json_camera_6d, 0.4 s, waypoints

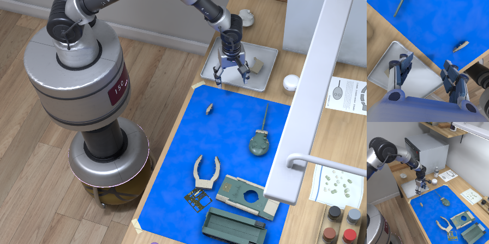R 173 -155 1986, 7 56 83, -98 19 -4, 81. Camera 1657, -8 -55 -83
{"arm": {"position": [0.173, -0.155, 1.986], "rotation": [0.182, 0.809, -0.559, -0.981, 0.191, -0.043], "gripper": 0.081}}

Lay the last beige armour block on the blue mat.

{"arm": {"position": [0.233, -0.200, 2.012], "rotation": [0.630, 0.621, -0.466, -0.773, 0.559, -0.300], "gripper": 0.081}}
